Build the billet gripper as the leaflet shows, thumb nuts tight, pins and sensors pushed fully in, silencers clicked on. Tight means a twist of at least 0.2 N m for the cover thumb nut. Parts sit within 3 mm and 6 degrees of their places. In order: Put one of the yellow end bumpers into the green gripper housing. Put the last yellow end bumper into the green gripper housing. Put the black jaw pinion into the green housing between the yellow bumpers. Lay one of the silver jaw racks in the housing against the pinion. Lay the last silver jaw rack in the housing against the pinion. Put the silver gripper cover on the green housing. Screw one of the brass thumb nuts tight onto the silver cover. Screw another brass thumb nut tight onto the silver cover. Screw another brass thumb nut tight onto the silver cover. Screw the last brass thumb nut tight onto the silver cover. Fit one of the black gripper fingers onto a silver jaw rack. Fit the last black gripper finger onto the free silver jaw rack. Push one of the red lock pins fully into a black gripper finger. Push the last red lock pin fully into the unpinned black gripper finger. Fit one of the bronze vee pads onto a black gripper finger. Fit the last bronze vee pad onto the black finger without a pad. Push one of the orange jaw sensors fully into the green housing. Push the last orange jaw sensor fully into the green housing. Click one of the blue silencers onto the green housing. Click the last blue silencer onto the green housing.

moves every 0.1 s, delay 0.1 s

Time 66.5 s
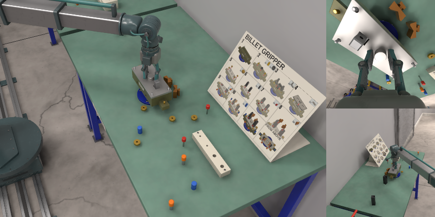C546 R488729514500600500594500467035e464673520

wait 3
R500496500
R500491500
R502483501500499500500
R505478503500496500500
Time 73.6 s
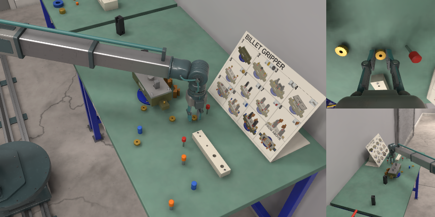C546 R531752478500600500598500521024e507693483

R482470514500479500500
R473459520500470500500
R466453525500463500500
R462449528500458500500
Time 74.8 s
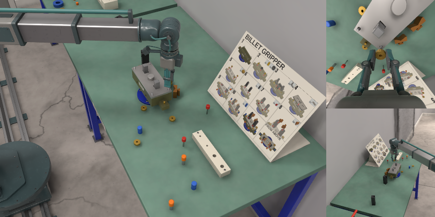C546 R506722497500600499534501594024e481666501

hold
hold
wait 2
R500502500
R501504499499501499500
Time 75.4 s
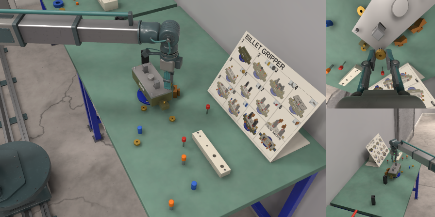C546 R506724498500600500532500595024e481668500

R501505500
R500505500
R500506500
R500506500
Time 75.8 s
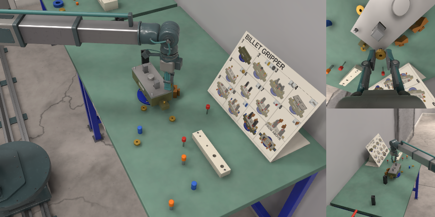C546 R506726498501600499533500594024e480669501

R500506500
R500505500
hold
hold
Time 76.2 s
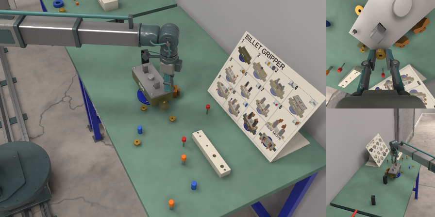C546 R506728498501600500533500594024e480671501

R500501499500511500500
R500501499500525500500
R500502499499543500500
R500502499499556500500
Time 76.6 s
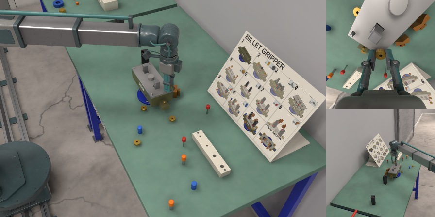C546 R506728498501600500545500590024e480671501

R500502499499563500500
R500502500500566500500
R500502500500567500500
R500502500500567500500
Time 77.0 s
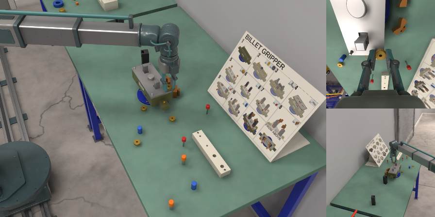C546 R506728498500600499593500537024e481672501

R500502500500567500500
R500502500500567500500
R500502500500568500500
R500502500500568500500
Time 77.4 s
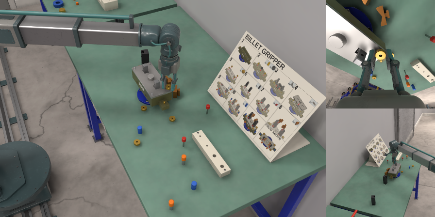C546 R506728498499600499590500456024e481672501

R500502500500567500500
R500502500500567500500
R501502500500567500500
R501502500500568500500
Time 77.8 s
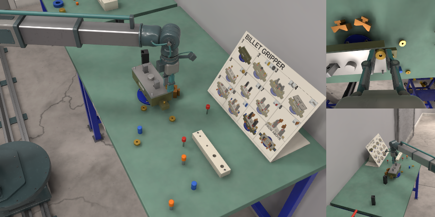C546 R506728498499600500528500404024e482672501

R501502500500568500500
R501502500500567500500
R501502500500567500500
R501502500500567500500
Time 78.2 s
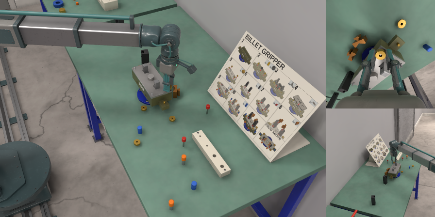C546 R506728498499600501457500410024e482672500

R501502500500567500500
R501502499500567500500
R501502499500568500500
R501502499500568500500
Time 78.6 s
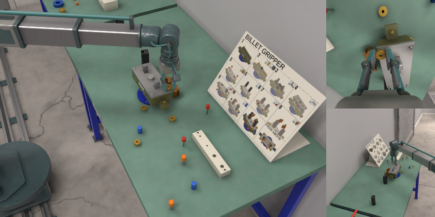C546 R506728498499600501404500471024e481672500

R501502499500568500500
R501502499500567500500
R501502499500567500500
R501502499500565500500
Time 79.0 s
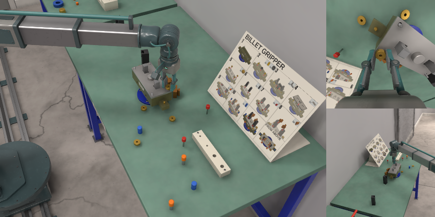C546 R506728498501600501420500560024e481672500

R500502499500556500500
R500502499500543500500
R500502499500526500500
hold
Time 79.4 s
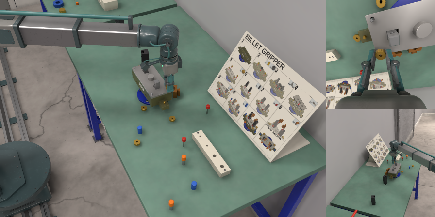C546 R506728498501600501478500598024e480672500

hold
hold
hold
R500500500
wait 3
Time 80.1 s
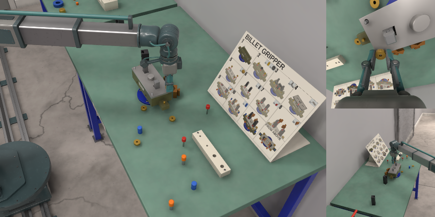C546 R506728498501600500488500599024e480672501

R500501500500489500510
R500502500500475500507
R500502500500458500500
R500501500500445500500
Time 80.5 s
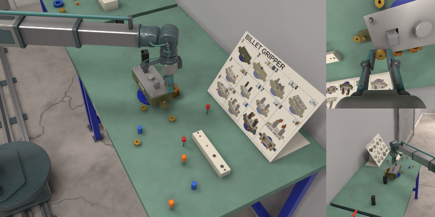C546 R506728498501600500476500597027e480672500

R500500500499437500500
R500500500499434500500
R500500500499434500500
R500500500500434501500
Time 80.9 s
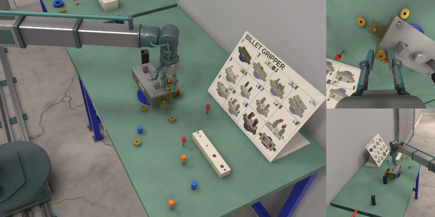C546 R506729498501600501412501547031e480672500

R500500500500434501500
R500500500500434500500
R500500500500434500500
R500500500500434500500
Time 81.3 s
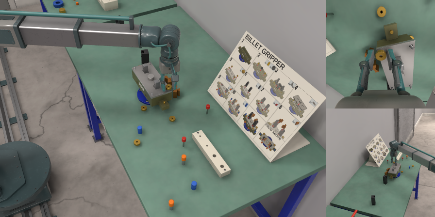C546 R506729498500600501403500477031e481672500

R500500500500434500500
R500500500500433500500
R500500500500433500500
R500500500500434500500
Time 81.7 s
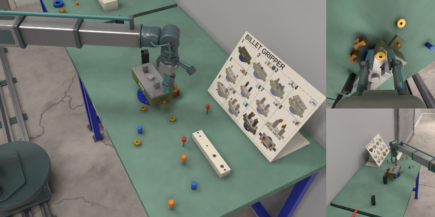C546 R506729498500600500461500408031e481672500

R500500500500434500500
R500500500500434499500
R500500500500434499500
R500500500500434500500
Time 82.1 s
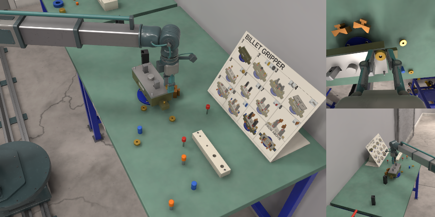C546 R506729498500600500541500409031e481672501

R500500500500434500500
R500500500500433500500
R500500500500433500500
R500500500500434500500
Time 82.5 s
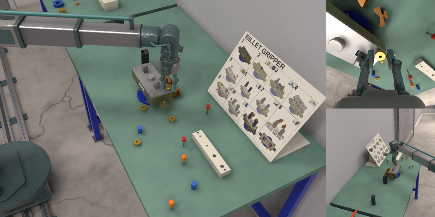C546 R506729498500600500595500469031e481672501

R500500500500434500500
R500500500500434500500
R500500500500434500500
R500500500500436500500
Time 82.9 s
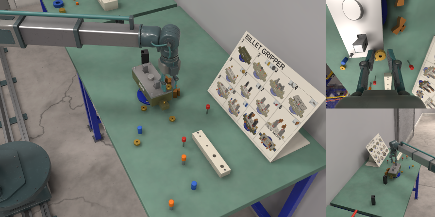C546 R506729498500600500587500549031e481672501

R500500500500445500500
R500500500500460500483
R500500500500487500500
R500500500500513500500
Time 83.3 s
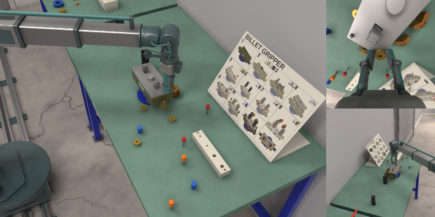C546 R506729498500600500545500590030e481672501

R500500500500538500500
R500500500500555500500
R500500500500563500500
R500500500500566500500
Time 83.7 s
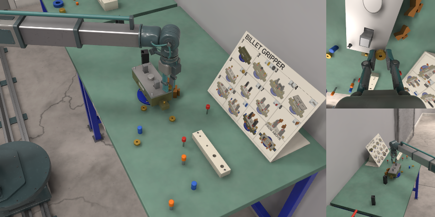C546 R506729498500600500579500561024e481672501

R500500500500566500500
R500500500500566500500
R500500501500566500500
R500500501500567500500
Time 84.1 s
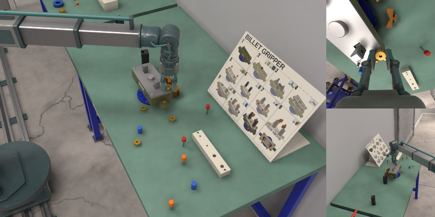C546 R506729498500600500599500484024e481672500

R500500501500567500500
R501500500500566500500
R501500500500566500500
R501500500500566500500
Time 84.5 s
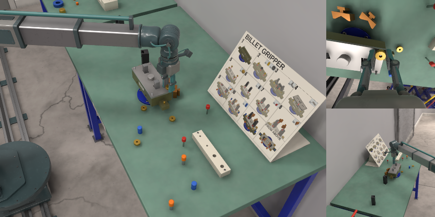C546 R506729498500600500554500416024e481672500

R501500500499566500500
R501500500500566500500
R501500500500567500500
R501500500500567500500
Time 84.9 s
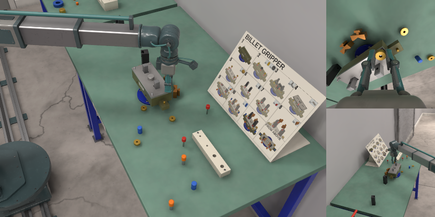C546 R506729498500600500485500401024e481672501

R501500500500567500500
R501500500500566500500
R501500500500566500500
R501500500500566500500
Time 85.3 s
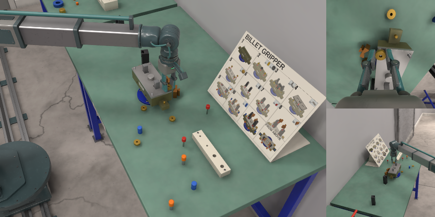C546 R506729498500600500411500454024e481672501

R501500499500566500500
R500501499500566500500
R500501499500567500500
R500501500500567500500
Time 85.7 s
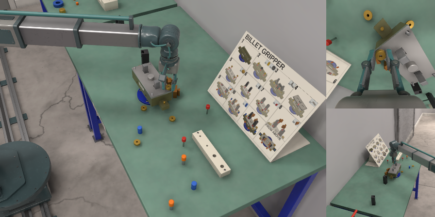C546 R506729498500600500406500534024e481672501

R500501500500567500500
R500501500500564500500
R500501500500555500500
R500501500500542500500
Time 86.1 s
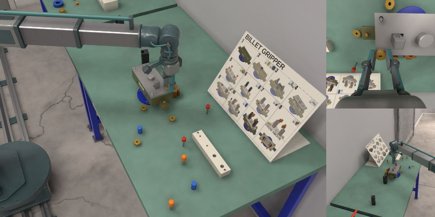C546 R506729498500600500460500592024e481672501

R500500500500525500500
hold
hold
hold
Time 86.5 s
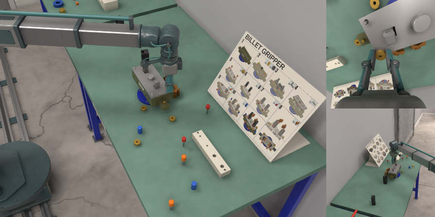C546 R506729498500600500488500599024e481672501

hold
R500500500500489500510
R500500500500475500507
R500500500500457500500
R500500500500445500500
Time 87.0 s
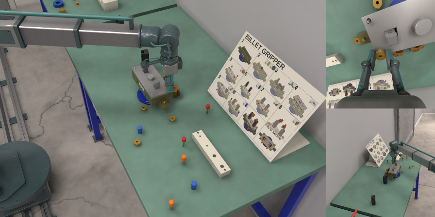C546 R506729498500600500481500598024e481672501

R500500500500437500500
R500500500500435500500
R500500500500434500500
R500500500500434500500
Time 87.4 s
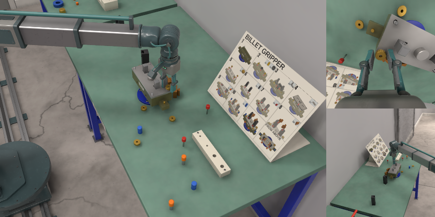C546 R506729498500600500417500556031e481672501

R500500500500433500500
R500500500500433500500
R500500500500434500500
R500500500500434500500
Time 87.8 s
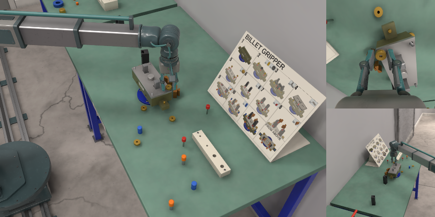C546 R506729498500600500403500477031e481672501

R500500500500434500500
R500500500500434500500
R500500500500434500500
R500500500500434500500
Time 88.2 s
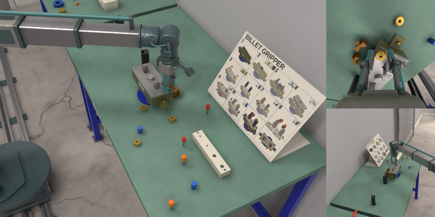C546 R506729498500600500443500418031e481672501

R500500500500433500500
R500500500500433500500
R500500500500434500500
R500500500500434500500
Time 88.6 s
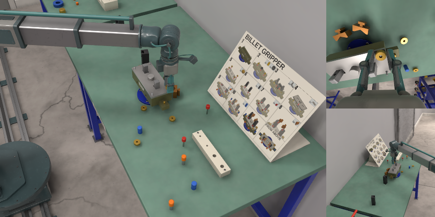C546 R506729498500600500532500405031e481672501

R500500500500434500500
R500500500500434500500
R500500500500434500500
R500500500500434500500
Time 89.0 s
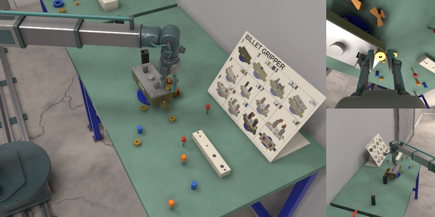C546 R506729498500600500591500459031e481672501

R500500500500433500500
R500500500500433500500
R500500500500434500500
R500500500500436500500
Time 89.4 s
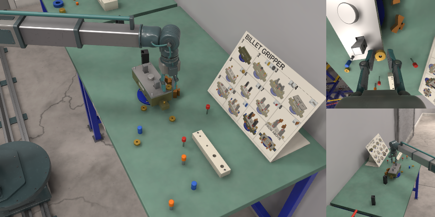C546 R506729498499600500595501531031e481672501

R500500500500445500500
R500500500501460500483
R500500500501487500500
R500500500500513500500
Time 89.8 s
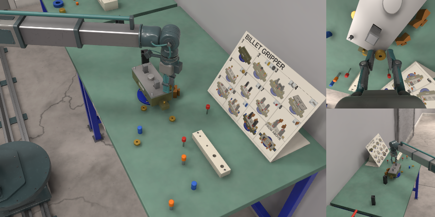C546 R506729498500600500544500590031e481672501

R500500500500538500500
R500500500500555500500
R500500500500563500500
R500500500500566500500
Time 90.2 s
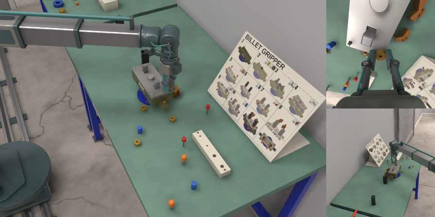C546 R506729498500600500572500569024e481672501

R500500500500566500500
R500500500499566500500
R500500500499566500500
R500501501500567500500
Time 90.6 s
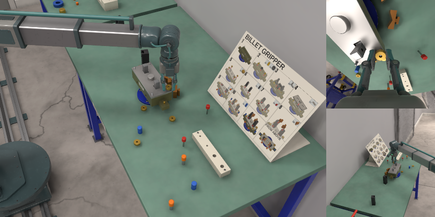C546 R506729498500600500600500504024e481672500

R500501501500567500500
R501501500500566500500
R501501500500566500500
R501501500500566500500
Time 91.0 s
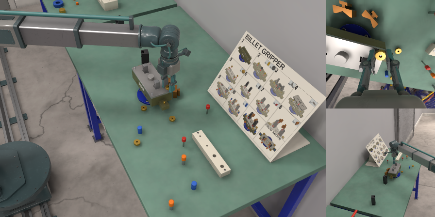C546 R506729498500600500563500422024e481672501

R501501500500567500500
R501501500500567500500
R501501500500566500500
R501501500500566500500
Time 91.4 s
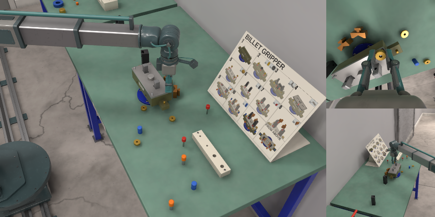C546 R506729498500600500485500401024e481672501

R501501500499566500500
R501501500499567500500
R501501500500567500500
R501501500500566500500
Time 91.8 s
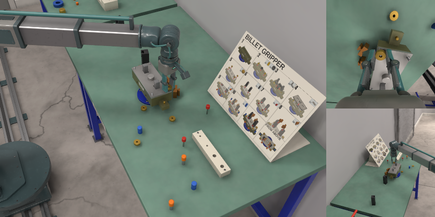C546 R506729498500600500417500445024e481672501

R501501499500566500500
R500501499500566500500
R500501500500566500500
R500501500499566500500
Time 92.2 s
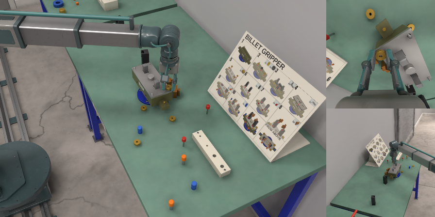C546 R506729498500600500403500524024e481673501

R500501500499567500500
R500501500500565500500
R500501500500555500500
R500501500500542500500
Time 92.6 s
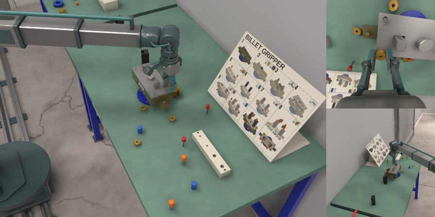C546 R506729498500600500452500588024e481673501

R500501500500525500500
hold
hold
hold
